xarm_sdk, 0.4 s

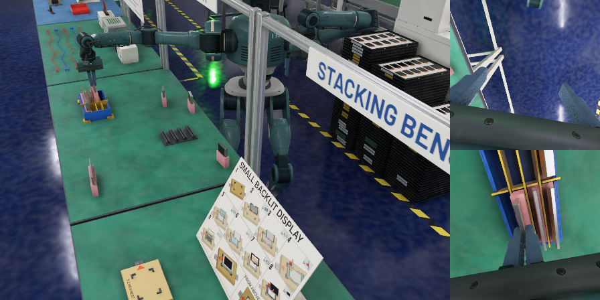R 72 -783 129, -3 -1 -100, 36 -93 0, 5. L 395 132 312, 0 0 -100, 0 100 0, 110. Base. Camera 1918 -216 960, -83 3 -55, 3 100 0
right.set_servo_cartesian([72.0, -783.1, 129.3, 180.0, 1.9, 21.4])
right.set_gripper_position(39)
left.set_servo_cartesian([395.1, 132.1, 312.1, -180.0, 0.0, -180.0])
left.set_gripper_position(850)
base.move(0.0, 0.0, 0.0)

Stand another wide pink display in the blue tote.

right.set_servo_cartesian([72.4, -782.2, 118.5, 179.9, 1.8, 21.4])
right.set_gripper_position(2)
left.set_servo_cartesian([395.1, 132.5, 312.0, -180.0, 0.0, -179.9])
base.move(0.2, 0.1, 0.0)
